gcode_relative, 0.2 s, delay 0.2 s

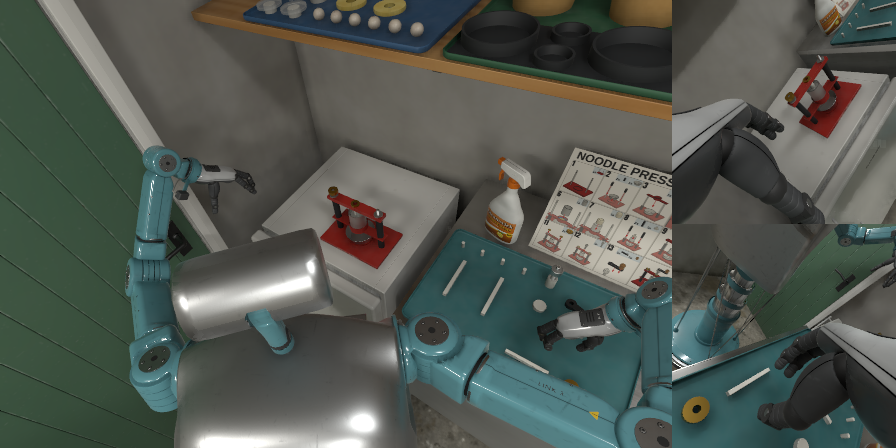R 109 -542 129, 1 1 -100, 28 96 1, 46, tips 15 16 124, 24 77 126, 6 77 125. L 552 198 271, 0 -1 -100, -50 86 0, 96, tips 15 12 123, 21 -106 124, 4 -106 125. Base. Camera -199 -162 986, 65 8 -76, -5 -99 -15

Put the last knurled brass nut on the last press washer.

T1 G91 G1 X-4.8 Y-4.0 Z-27.3 A-0.1 B-0.1 C0.5 S46.1
